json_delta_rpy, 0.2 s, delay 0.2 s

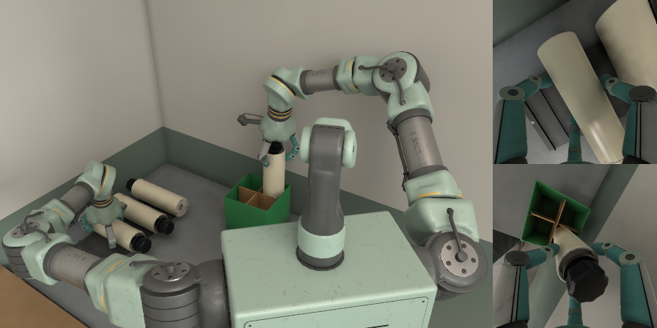R 613 -45 991, 28 4 -96, 69 -70 17, 55, tips 0 -34 146, 31 18 146, -31 18 146. L 618 432 794, 31 11 -94, 72 -68 16, 80, tips 0 50 147, 41 -24 147, -40 -23 146. Base. Camera -463 166 1676, 83 -10 -54, -14 -99 -3

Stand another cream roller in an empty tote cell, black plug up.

{"right": {"position": {"x": -0.1, "y": 0.2, "z": -13.9}, "grip": 0.28}, "left": {"grip": 0.50, "thumb": {"thumb_x": 0.0, "thumb_y": -2.1, "thumb_z": 0.0}, "index": {"index_x": -0.9, "index_y": 0.5, "index_z": -0.4}, "middle": {"middle_x": 3.2, "middle_y": 1.5, "middle_z": -0.4}}}
